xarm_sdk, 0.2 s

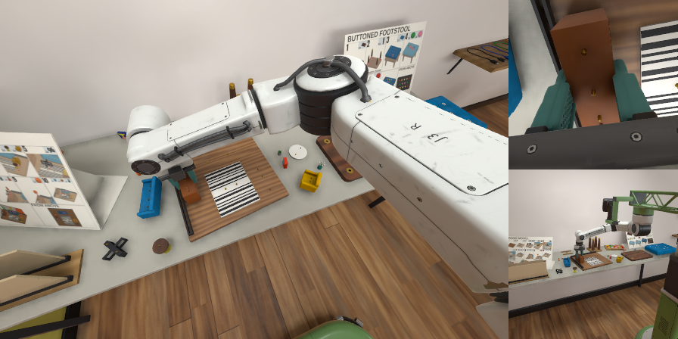R 833 282 72, 0 0 -100, 11 -99 0, 40. Base. Head -20 57. Camera 508 171 558, 51 -18 -84, -34 -94 0
arm.set_servo_cartesian([832.9, 282.3, 71.8, 179.9, 0.1, 6.5])
arm.set_gripper_position(366)
base.move(0.0, 0.0, 0.0)
head.move(-20.0, 57.4)

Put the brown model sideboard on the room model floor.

arm.set_servo_cartesian([833.2, 282.2, 67.3, 179.9, 0.1, 6.5])
arm.set_gripper_position(277)
